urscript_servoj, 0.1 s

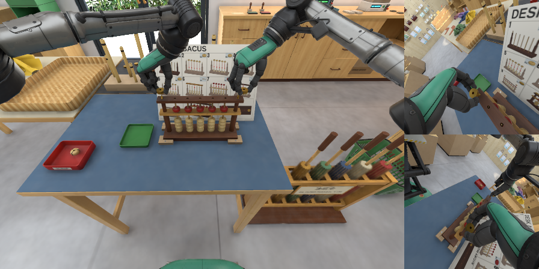R joints 98 30 -73 58 117 -93 -73, 584 -126 217, -1 2 -100, -26 97 2, 19, tips 15 29 124, 24 62 125, 6 63 125, -10 43 56, -22 42 51. L joints 113 18 -100 74 74 -111 124, 596 133 209, 0 0 -100, -27 -96 0, 18, tips 15 -29 124, 24 -63 125, 7 -62 125, -10 -43 56, -22 -42 51. Torso joints 209. Base. Camera 159 1 476, 68 0 -74, 0 -100 0
servoj([1.7091, 0.5251, -1.2777, 1.0066, 2.0460, -1.6242, -1.2798]) # right
rq_move(206) # right
set_thumb([0.015, 0.029, 0.124]) # right
set_index([0.024, 0.062, 0.125]) # right
set_middle([0.006, 0.063, 0.125]) # right
set_ring([-0.010, 0.043, 0.056]) # right
set_little([-0.022, 0.042, 0.051]) # right
servoj([1.9803, 0.3196, -1.7484, 1.2908, 1.2902, -1.9306, 2.1601]) # left
rq_move(207) # left
set_thumb([0.015, -0.029, 0.124]) # left
set_index([0.024, -0.063, 0.125]) # left
set_middle([0.007, -0.062, 0.125]) # left
set_ring([-0.010, -0.043, 0.056]) # left
set_little([-0.022, -0.042, 0.051]) # left
set_torso([0.209])
set_base([0.000, 0.000, 0.0000])

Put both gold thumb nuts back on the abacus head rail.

servoj([1.7168, 0.4528, -1.2858, 0.8942, 2.0325, -1.6432, -1.3445]) # right
rq_move(245) # right
set_thumb([0.016, 0.041, 0.121]) # right
set_index([0.023, 0.057, 0.123]) # right
set_middle([0.006, 0.057, 0.123]) # right
set_ring([-0.010, 0.044, 0.056]) # right
servoj([1.9868, 0.3201, -1.7536, 1.2949, 1.2955, -1.9278, 2.1621]) # left
rq_move(246) # left
set_thumb([0.016, -0.042, 0.121]) # left
set_index([0.023, -0.057, 0.124]) # left
set_middle([0.006, -0.056, 0.122]) # left
set_ring([-0.010, -0.044, 0.055]) # left
set_little([-0.021, -0.041, 0.052]) # left
set_base([0.000, 0.000, -0.0003])
